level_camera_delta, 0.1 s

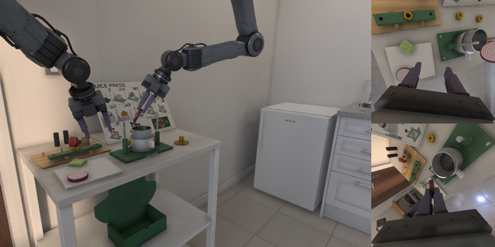R -160 144 820, -53 84 -11, 84 54 4, 10. L -279 194 692, 11 93 36, 89 -25 38, 59. Base. Camera 334, 0 24 97, 100 -1 0

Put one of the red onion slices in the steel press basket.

R500509519503516496498 L487516502491475504497 B500500500
